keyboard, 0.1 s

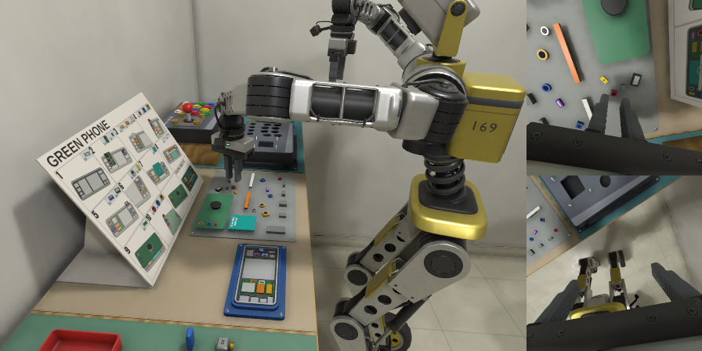R 227 224 1051, 0 100 0, 37 0 93, 110. L -77 457 850, 0 100 0, -86 0 51, 19. Base. Camera 496, 1 47 88, 100 -2 0

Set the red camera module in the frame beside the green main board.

-
